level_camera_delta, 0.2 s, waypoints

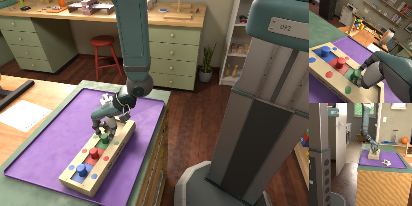R -180 503 432, -9 98 -18, -96 -4 29, 10, tips 15 28 124, 16 62 126, 6 43 68. Base. Camera 568, -2 64 76, 100 2 0

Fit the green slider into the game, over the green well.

R499499499500501500500t500499500i500501500m500500500 B500500500
